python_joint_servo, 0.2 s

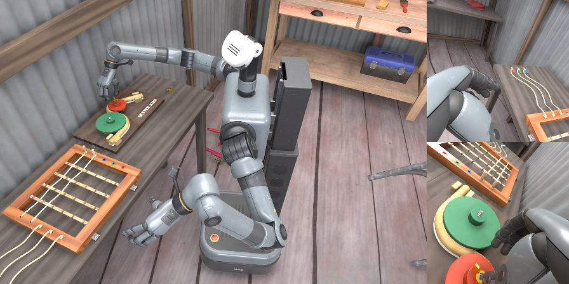R joints 62 52 -37 67 97 -79 -46, 689 -250 123, -1 0 -100, 39 92 0, 36, tips 17 21 123, 26 73 124, 6 73 124, -13 40 66. L joints -29 40 78 132 -107 89 -109, 335 480 276, 70 -35 -63, -35 -93 13, 96, tips 17 13 122, 29 -106 123, 6 -107 125, -18 -107 121. Torso joints 542. Base. Camera 90 928 1077, 6 -69 -72, -100 -9 1
right.servo_j([1.078, 0.903, -0.652, 1.168, 1.690, -1.386, -0.798])
right.gripper.move(0.036)
right.move_thumb(0.017, 0.021, 0.123)
right.move_index(0.026, 0.073, 0.124)
right.move_middle(0.006, 0.073, 0.124)
right.move_ring(-0.013, 0.040, 0.066)
left.servo_j([-0.503, 0.690, 1.365, 2.312, -1.874, 1.548, -1.894])
left.gripper.move(0.096)
left.move_thumb(0.017, 0.013, 0.122)
left.move_index(0.029, -0.106, 0.123)
left.move_middle(0.006, -0.107, 0.125)
left.move_ring(-0.018, -0.107, 0.121)
torso.move(0.542)
base.move(0.000, 0.000, 0.000)

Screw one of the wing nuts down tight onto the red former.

right.servo_j([1.029, 0.951, -0.652, 1.280, 1.638, -1.304, -0.622])
